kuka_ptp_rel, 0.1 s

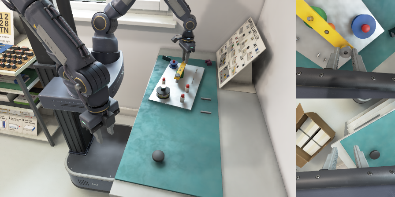R joints -23 -3 -65 120 -23 50 1, 255 -437 190, 0 0 -100, 48 88 0, 35. L joints -6 44 -20 93 -10 42 26, 504 271 80, 0 1 -100, -47 88 1, 26. Torso joints 530. Base. Camera 461 -833 714, -12 74 -66, 99 16 0

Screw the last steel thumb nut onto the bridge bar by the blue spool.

L: PTP_REL {A1 2.50, A2 -0.46, A3 3.28, A4 -0.09, A5 -2.68, A6 0.39, A7 -9.94}
L: GRIP(0.0)
